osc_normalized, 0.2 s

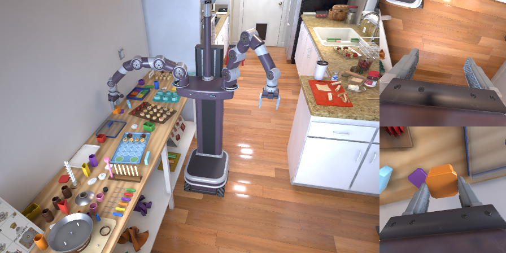R 165 -736 105, -2 -11 -99, 99 -11 -1, 58. L 296 457 293, 0 0 -100, 0 100 0, 94. Base. Camera 1769 327 1154, -79 -21 -58, -23 97 -5

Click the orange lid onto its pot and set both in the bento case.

[-0.112, 0.003, 0.088, 0.013, 0.014, 0.385, -0.01, -0.002, 0.004, -0.001, 0.000, 0.000, 0.000, -1.00, 0.000, 0.000, 0.000]
